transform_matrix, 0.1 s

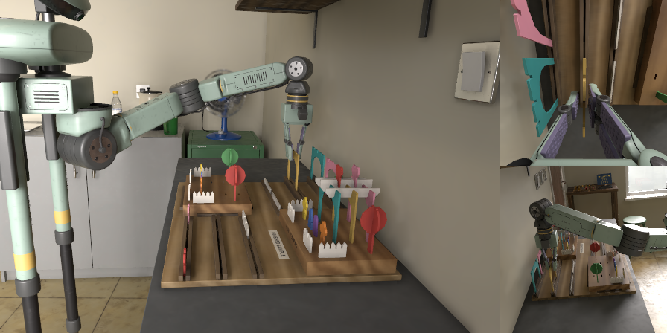R 794 89 126, 0 0 -100, -100 1 0, 16. Base. Camera 501 -1075 386, 13 96 -25, 99 -13 3
matrix: -0.011 -1.000 0.001 0.794 -1.000 0.011 -0.002 0.089 0.002 -0.001 -1.000 0.126; gripper: 0.016
base: 0.000 0.000 0.000

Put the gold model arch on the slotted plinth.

matrix: -0.012 -1.000 -0.002 0.794 -1.000 0.012 -0.005 0.090 0.005 0.002 -1.000 0.122
